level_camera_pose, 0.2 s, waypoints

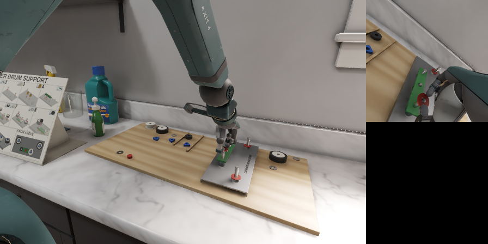R 141 286 545, 0 100 0, 64 -1 76, 11, tips 17 28 107, 18 64 108, 7 45 64. Base. Camera 362, 1 34 94, 100 -3 0
R535571386500600500564499576011t500500500i500500500m500500500 B500500500

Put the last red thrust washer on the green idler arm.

R535572386500600500564499576000t500504498i501494497m500500499
